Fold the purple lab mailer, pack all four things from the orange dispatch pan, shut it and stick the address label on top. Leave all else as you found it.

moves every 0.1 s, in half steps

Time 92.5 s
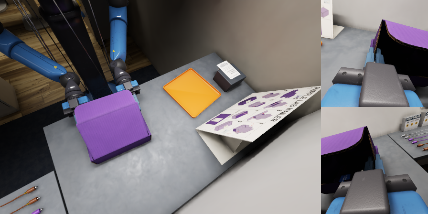C562 R438644296541516410409503459010e348600377 L487644319544516411411497455008e458601442

hold
R500502500500500500512 L500502500500502500514
hold
hold
hold
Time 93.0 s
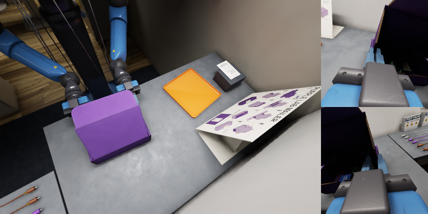C562 R438644296541516410409503459022e348600377 L487644319543516411410497456008e458601443

hold
hold
R494502511500500502540 L494500511500498500528
R479496539505500503540 L483494540502498502500
R468492547511502504540 L482490554507494507500
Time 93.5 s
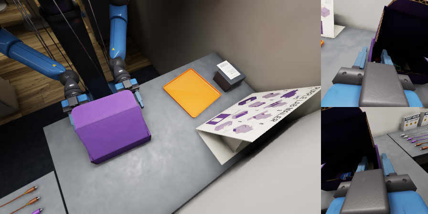C562 R436644300541518410409503459050e345599377 L486644322544517412411497455050e458600447

R472494526518502509530 L497486537514490510500
R480496502523500512500 L509488515519488513500
R484498491527500511500 L513490504519486517500
R484498489527500513500 L513492504521484516500
R479496488532500516500 L518490507526482519500
